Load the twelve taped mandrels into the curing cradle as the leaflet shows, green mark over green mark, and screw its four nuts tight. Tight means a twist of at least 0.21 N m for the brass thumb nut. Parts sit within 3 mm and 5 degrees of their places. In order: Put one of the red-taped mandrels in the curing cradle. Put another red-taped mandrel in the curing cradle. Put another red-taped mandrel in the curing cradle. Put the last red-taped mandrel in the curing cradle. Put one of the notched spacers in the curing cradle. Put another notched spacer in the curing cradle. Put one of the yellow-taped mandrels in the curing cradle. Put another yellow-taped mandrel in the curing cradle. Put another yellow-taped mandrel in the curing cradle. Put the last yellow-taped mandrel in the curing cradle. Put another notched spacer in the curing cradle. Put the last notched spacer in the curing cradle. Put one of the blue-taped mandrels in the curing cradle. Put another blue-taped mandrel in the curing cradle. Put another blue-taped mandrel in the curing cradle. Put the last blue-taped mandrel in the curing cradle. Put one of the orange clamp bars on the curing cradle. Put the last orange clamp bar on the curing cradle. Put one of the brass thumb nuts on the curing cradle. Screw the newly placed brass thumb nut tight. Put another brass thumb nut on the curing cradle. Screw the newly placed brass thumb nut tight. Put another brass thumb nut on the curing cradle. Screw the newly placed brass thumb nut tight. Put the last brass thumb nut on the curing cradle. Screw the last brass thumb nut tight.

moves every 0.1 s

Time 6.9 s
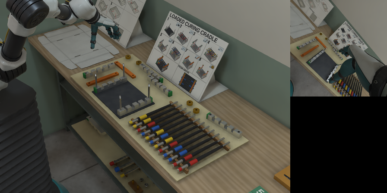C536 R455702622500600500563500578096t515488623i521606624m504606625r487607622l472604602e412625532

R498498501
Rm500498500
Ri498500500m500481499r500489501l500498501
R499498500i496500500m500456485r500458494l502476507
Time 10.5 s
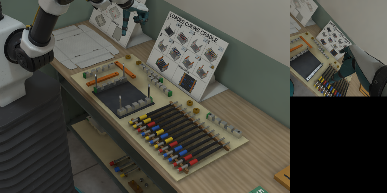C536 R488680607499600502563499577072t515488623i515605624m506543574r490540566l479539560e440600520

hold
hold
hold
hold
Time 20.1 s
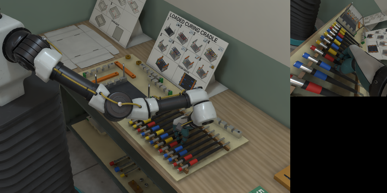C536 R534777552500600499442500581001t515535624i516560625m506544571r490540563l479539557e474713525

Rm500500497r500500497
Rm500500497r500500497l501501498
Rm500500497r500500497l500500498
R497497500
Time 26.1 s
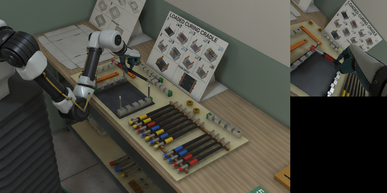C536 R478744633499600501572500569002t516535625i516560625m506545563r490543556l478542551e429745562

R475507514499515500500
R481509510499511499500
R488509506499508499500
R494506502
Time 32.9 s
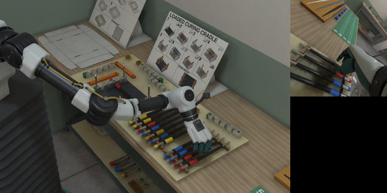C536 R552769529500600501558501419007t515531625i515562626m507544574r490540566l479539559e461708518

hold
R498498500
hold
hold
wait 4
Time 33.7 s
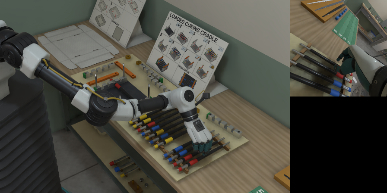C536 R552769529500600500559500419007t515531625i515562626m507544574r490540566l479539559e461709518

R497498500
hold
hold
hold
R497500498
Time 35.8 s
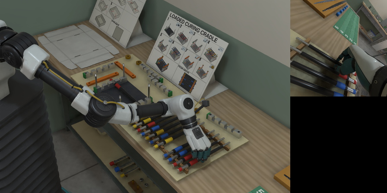C536 R551777527499600500558500419004t515533624i516560626m507544574r490540566l479539559e459715523

Rt501500500i500497499
Rt501506499i501493497m500500498r500500499l500500499
Rt501510497i502489496m500500497r500500497l500500497
Rt501511497i502488496l501500497
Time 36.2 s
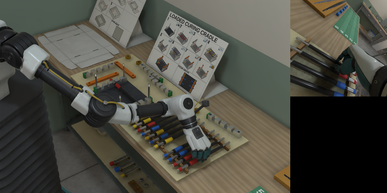C536 R551777528499600500558500419002t515534624i516559625m507544572r490540564l479539557e459715523

Rt501511497i502487496m500500497r500500497
Rm500500497r500500497l501501498
Rm500500497l500500498
Rm500500497r500500497l500500498
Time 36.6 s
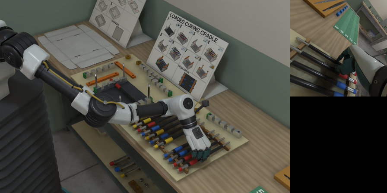C536 R551777528499600500558500419002t515535624i516559626m507544569r490540561l479540555e459715523

Rm500500497r500501497l500500498
R498492500
R498484501m500500497r500501498l500501498
R500471503500498499500
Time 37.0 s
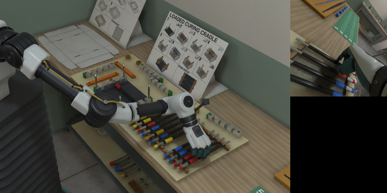C536 R551774528500600500558500419002t515534624i516559626m507544566r490541558l479540552e459713521

R500460506500494500500m500500497r500501498
R501454516500491500500
R501454529500488500500m500501498l500501499
R502458541500486500500r499501499
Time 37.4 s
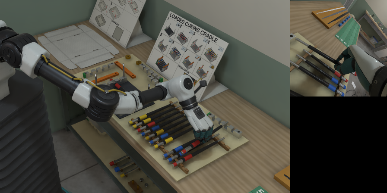C536 R552757537500600500569499428002t515534624i516559626m507545563r490542557l478541551e463700514

R502466548500484501500
R500474553501484501500
R497479555500483500500
R494483557500481500500
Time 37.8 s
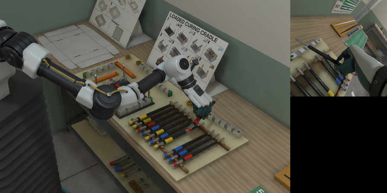C536 R552747558499600499584500446003t515534624i516559626m507545563r489542556l478542551e464707524

R491486557500481500500
R488489556501481500500
R484492555501480499500
R480494553500480499500
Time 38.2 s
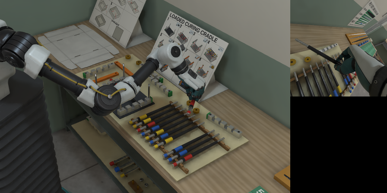C536 R547744582500600500596500472003t515534624i516559626m507545563r489542556l478542551e462716538

R477495552500480500500
R473496550501480500500
R469497548501480500500
R464498545500480500500
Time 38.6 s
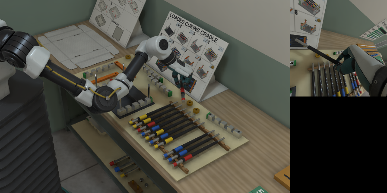C536 R535744602500600500600500500003t515534624i516559626m507545563r489542556l478542551e458723548

R461497542500480500500
R457497540501480500500
R455498537501481500500t502512496r500501500
R452498534500482500500
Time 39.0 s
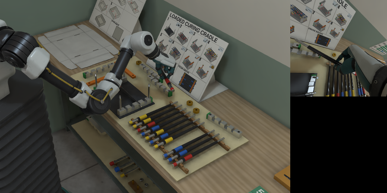C536 R518743618500600500596500527003t515534624i516559626m507545563r490543556l478542551e450731555

R450498531500483501500
R448498528500484501500
R447498526501484500500
R450499522501486500500
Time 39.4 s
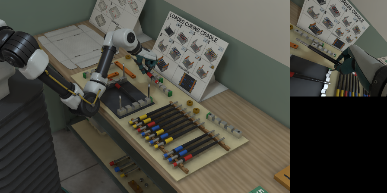C536 R497743630500600500587500549003t515534624i516559626m507545563r490543556l478542551e439739563

R455502518500489501500
R469506511500492501500
R484512506500494500500
R495511501500497500500
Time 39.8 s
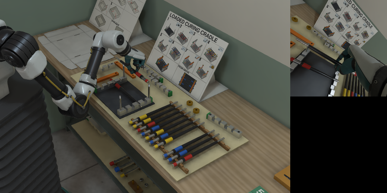C536 R486748634500600500582500558003t515534624i516559626m507545563r490543556l478542551e428744567

hold
hold
R498497500
hold
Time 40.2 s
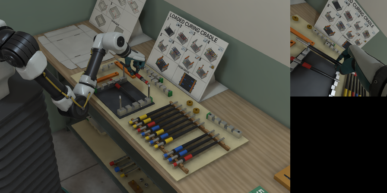C536 R486748634500600500581500558003t515534624i516559626m507545563r490543556l478542551e427744566

hold
hold
hold
hold
R499498499
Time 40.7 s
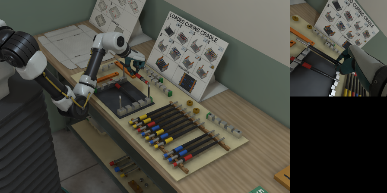C536 R486748634500600500581500558003t515534624i516559626m507545563r490543556l478542551e427744566

hold
R499498500
hold
hold
R499507499
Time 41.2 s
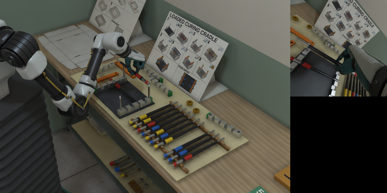C536 R486749634500600500581500558003t515534624i516559626m507545563r490543556l478542551e427744566

R499517498
R499529498500499500500
R499533499
R498537499
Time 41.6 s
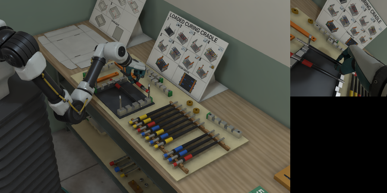C536 R487762633499600500581501559003t515534624i516559626m507545563r490543556l478542551e424747561

R498535500
R498531500
R499524500
R499516499
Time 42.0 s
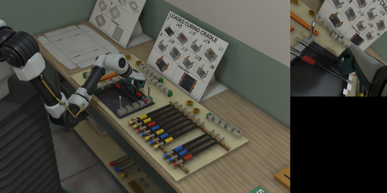C536 R486774633500600500581500559003t516533624i516558625m507545563r490543556l478542551e420749558

R499510499
R499504500i501490496
hold
hold
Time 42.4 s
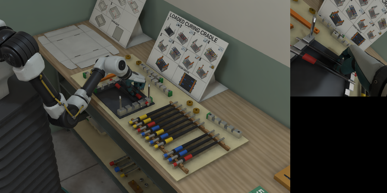C536 R486776633500600500581500559003t515534624i516558625m507545563r490543556l478542551e419749558

hold
R499498500
hold
hold
hold
R499498500
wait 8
Rt501507498i501494498
Rt500501500i500499500
Rt500498500i500502500
Rt500498500i500502500
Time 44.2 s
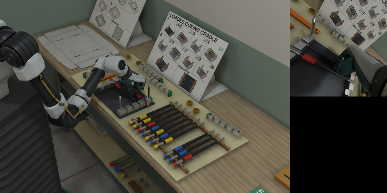C536 R486776633500600500581500559006t515532624i516560625m507545563r490543556l478542551e419749558

hold
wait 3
R499492500
R499483501500501500500
R499471501500504500500t500501500i500501500m500500502r500499502l500499501
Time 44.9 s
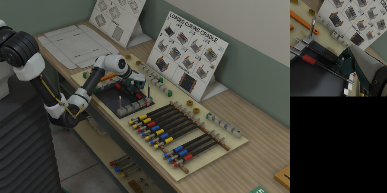C536 R486773633500600500581500558007t515531624i516561625m507545563r490543556l478542551e420749558

R500462499500507499500m500499505r500498503l501498503
R507454495500510500500t500500501m500497506r501497504l501498506
R516452490500513500500t500499500m499500505r500499506l500500504
R528460481499515500500m499500504l500500503
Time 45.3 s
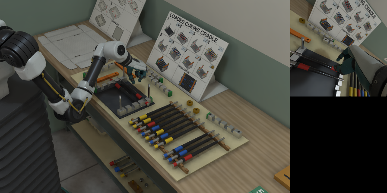C536 R490756631500600501588500547006t515531625i516562625m507543568r490540561l478540556e426746563

R537471474499516500500m500501504r500500504l500500502
R542481468500517500500m500500502
R542488465500518500500m500500502r500500502l500500502
R540494463500519500500m500500502
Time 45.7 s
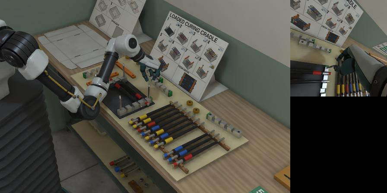C536 R506748619500600500597500524007t515531624i516562625m506544572r490540565l478540558e441738556

R539495462500520499500l501500501
R537497460499520499500m500500502
R534498459499519500500
R531498458500519500500l500499500
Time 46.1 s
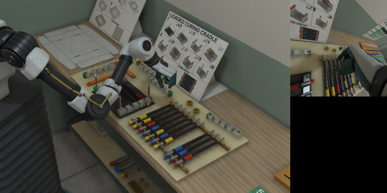C536 R522748603499600500600501496007t515531624i516562625m506543574r490541566l479540559e451730545

R528498457500519499500
R526498454500520499500
R524499452500520499500
R521500450500520500500
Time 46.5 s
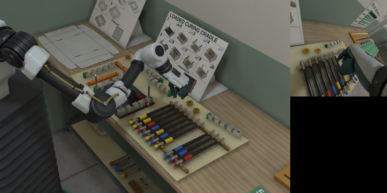C536 R534748584500600500595500468007t515531624i516562625m506543574r490540566l478539559e458721533

R519501450499519500500
R517503449499519500500
R515505447500519500500
R512508446500518500500
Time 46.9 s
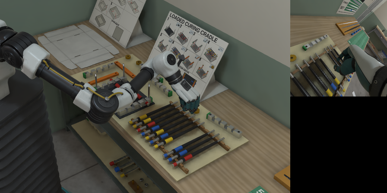C536 R542750563500600500583500444007t515531624i516562625m506543574r490540566l478539559e462709521

R509511447500517499500
R506516449500516500500
R504521451500515500500
R502526460499513500500
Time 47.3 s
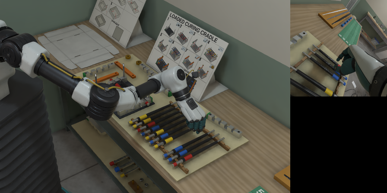C536 R546757542500600501568500426007t515531624i516562625m506543574r490540566l478539559e463697512

R500528471499510500500
R498526485500507500500
R498520493500505499500
R498510499
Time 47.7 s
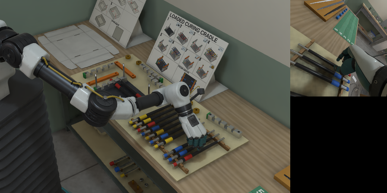C536 R547768534500600500559500419007t515531624i516562625m506543574r490540566l478539559e460707515

R498502500499501500500
R498498500
hold
hold
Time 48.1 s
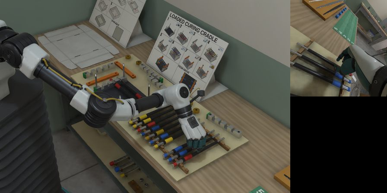C536 R547770534500600500558500418007t515531624i516562625m506543574r490540566l478539559e460709516

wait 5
R498497500
hold
hold
hold
R499504500
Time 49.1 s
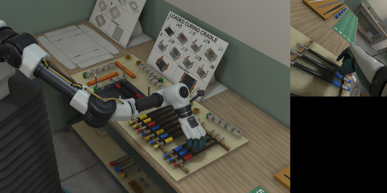C536 R547769534500600500558500418007t515531624i516562625m506543574r490540566l478539559e460709516

R500511500501499500500
R499516501
R499515500
R499510500
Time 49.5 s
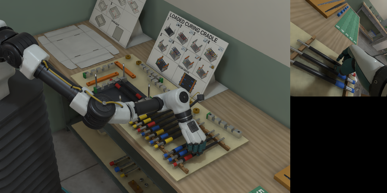C536 R547776534500600501559501419006t515531624i516562625m506543574r490540566l478539559e458714520

R499505500
hold
Rt500499501
Rt499498501
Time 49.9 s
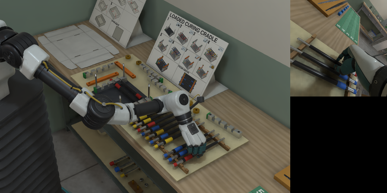C536 R547777534500600501559501419005t515533624i516562625m506543574r490540566l478539559e458716521

hold
Ri500495500
Rt500498500
Ri500495500
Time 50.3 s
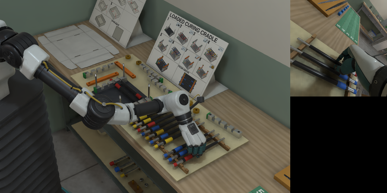C536 R547777534500600501559501419004t515533624i516560626m506543574r490540566l478539559e458716521

Rt500503500i500497499
Rt500508498i501493497m500500498r500500498l501501499
Rt501513496i502488495m500500497r500500497l501500497
Rm500500497l501500497
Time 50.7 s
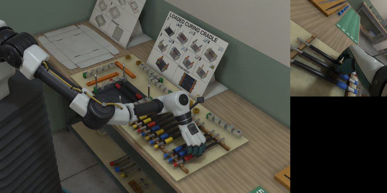C536 R547778534500600501559501419002t515534624i516558625m506544572r490540564l479539557e458716521

Ri502488496m500500497r500500497l501500497
Rm500500497r500500497
Rm500500497l500500498
Rm500500497r500500497l500500498
R498496500
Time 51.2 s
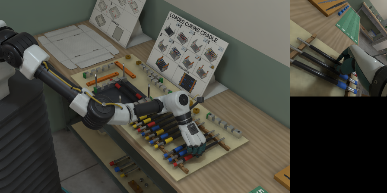C536 R547778534500600500559500419002t515534624i516558625m507544568r490540560l479539554e458716521

R498490500m500500497r500501497l500501498
R499481500
R499470503500497500500m500500497l500501498
R499461509500494500500m500500497r500501499l500501499
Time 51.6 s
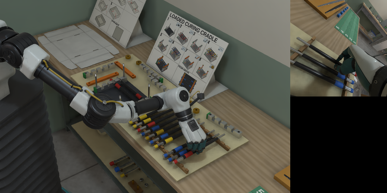C536 R547772534500600500560500420002t515534624i516558625m507544565r490541557l479540552e459711517

R498458521500490500500
R498458533500487500500
R497465543500485500500m500501499r499501499l500501499
R496471549500484500500
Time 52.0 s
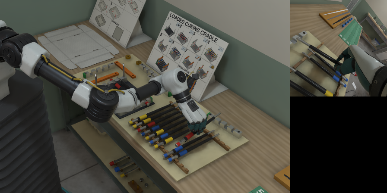C536 R547756547500600500573500431002t515534624i516558625m507544563r490542557l478541551e463701514

R493479551500483500500
R490483552500482500500
R487487552500481500500
R484489551500480500500
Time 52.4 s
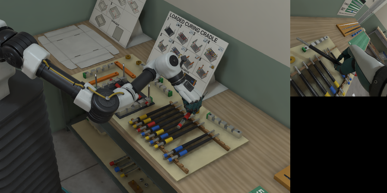C536 R543749568500600500588500452002t515534624i516558625m507545563r490542556l478542551e461712525

R482491549500480500500
R479493546500481500500
R476495545501481500500
R473496542501481500500
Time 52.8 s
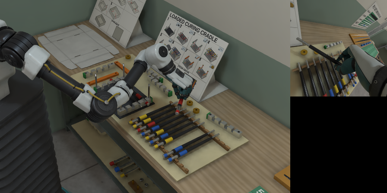C536 R535747587500600500598500478002t515534624i516558625m507545563r490542556l478542551e458721535

R469496539500481500500
R465497537500481500500
R462498535500481500500
R460498534501481500500
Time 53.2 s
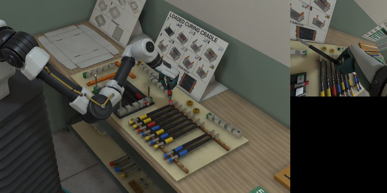C536 R521747603500600500600500505002t515534624i516558625m507545563r490542556l478542551e452729541

R457498531501481500500
R454498528500481500500
R450499525500481500500
R448499523500482500500
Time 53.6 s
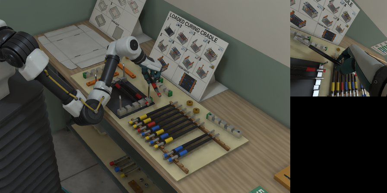C536 R503747615501600500595500532002t515534624i516558625m507545563r490542556l478542551e443738547

R447499519500483501500
R447499517500484501500
R452500513500487500500
R458501510500490500500
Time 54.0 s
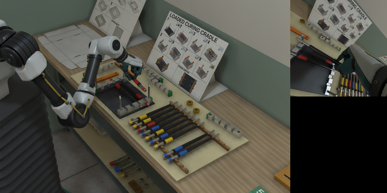C536 R482747622501600500585500552002t515534624i516558625m507545563r490542556l478542551e427746554

R467501507500493501500
R477501504500495501500
R488500502
R495499500500499500500
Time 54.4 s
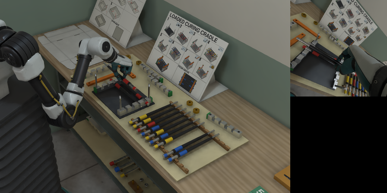C536 R472749624500600500581500558002t515534624i516558625m507545563r490542556l478542551e417750558

hold
hold
hold
hold
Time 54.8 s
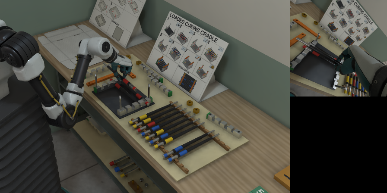C536 R472749623500600500581500559002t515534624i516558625m507545563r490542556l478542551e417750558

hold
R498507500
R497518500501501500500
R497528500
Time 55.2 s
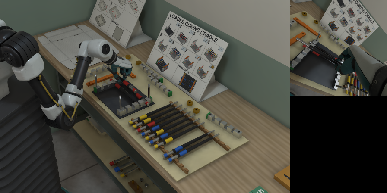C536 R472751624500600500581500558002t515534624i516558625m507545563r490542556l478542551e415751556

R498532500500501500500
R499536500
R499535500
R498530500
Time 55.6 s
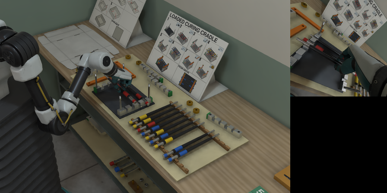C536 R472767624499600500582501558002t515534624i516558625m507545563r490542556l478542551e409752551

R498524501
R499517500
R499510500
R499503500
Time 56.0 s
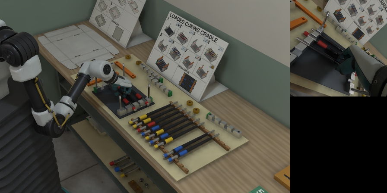C536 R472776624500600500582500558002t515534624i516558625m507545563r490542556l478542551e406753549

hold
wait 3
R500499500
hold
hold
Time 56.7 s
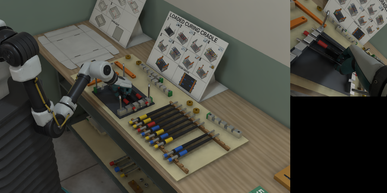C536 R472776624500600500582500557002t515534624i516558625m507545563r490542556l478542551e406753549

hold
R499500500t500506498i501494498
Rt499500500i500500501
Rt500498500i500502500
Rt500498500i500502500
hold
